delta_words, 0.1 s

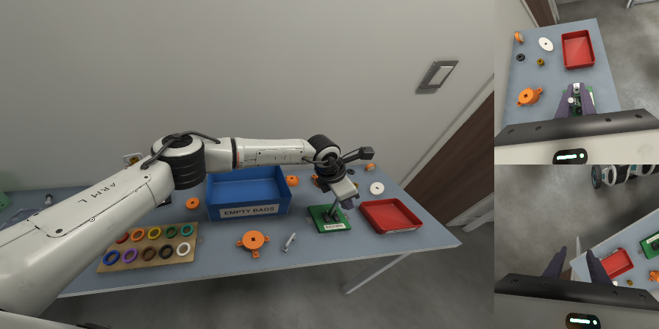R 586 344 138, 0 100 0, -81 0 58, 49. L 318 432 324, 57 82 6, 11 0 -99, 16. Base. Head 13 40. Camera 522, 0 64 77, 100 0 0

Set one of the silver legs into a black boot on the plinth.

R right 0 L left 3 down 1 close 9 B500500500
